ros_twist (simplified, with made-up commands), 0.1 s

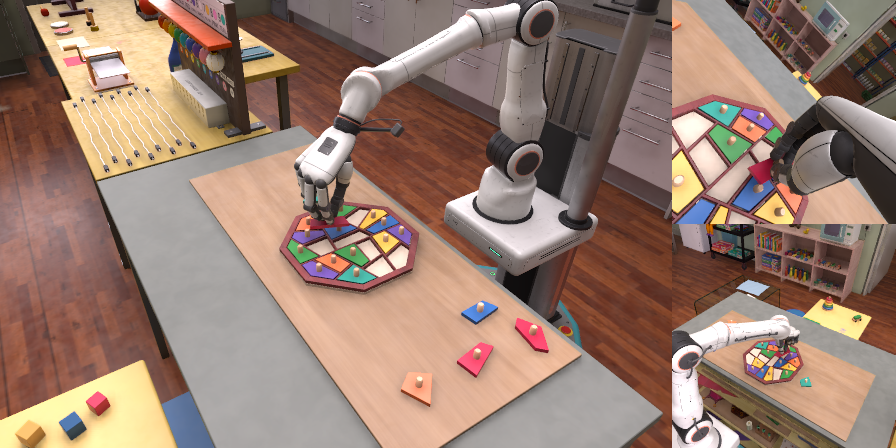R 612 -50 95, 2 -2 -100, 96 28 1, 3, tips 21 52 177, 34 76 178, 9 76 178, -14 58 87, -30 57 78. Base. Camera 1097 796 797, -41 -69 -60, -85 52 -1

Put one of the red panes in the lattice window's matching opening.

twist: {linear: {x: -0.117, y: 0.086, z: -0.015}, angular: {x: 0.00, y: -0.02, z: 0.98}}
gripper: {position: 0.000}
thumb: {thumb_x: 0.000, thumb_y: 0.000, thumb_z: 0.000}
index: {index_x: 0.000, index_y: 0.000, index_z: 0.000}
middle: {middle_x: 0.000, middle_y: 0.000, middle_z: 0.000}
ring: {ring_x: 0.000, ring_y: 0.000, ring_z: 0.000}
little: {little_x: 0.000, little_y: 0.000, little_z: 0.000}
cmd_vel: {linear: {x: 0.000, y: 0.000}, angular: {z: 0.00}}
